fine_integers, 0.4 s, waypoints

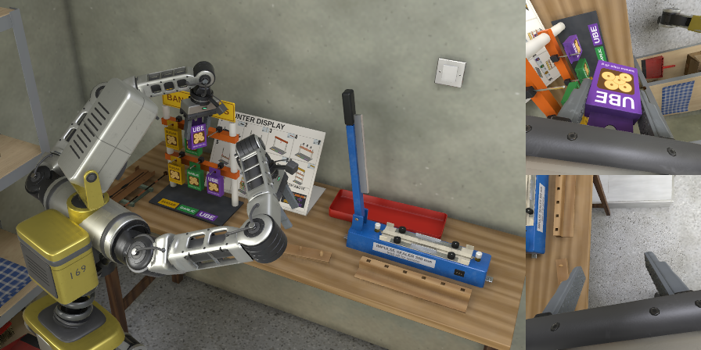R 406 -352 351, 24 -44 -87, -88 -48 0, 79. L 514 121 371, -6 18 -98, -98 18 10, 55. Base. Camera -590 -1150 1294, 62 56 -54, 67 -74 0
40576,-35192,35076,24094,-14326,6476,7899,51377,12109,37138,-19520,23568,2785,5519,0,0,0

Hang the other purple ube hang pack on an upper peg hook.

40477,-35220,35061,23995,-14504,6405,7899,54277,13370,31138,-10479,27242,2046,5239,2,4,0
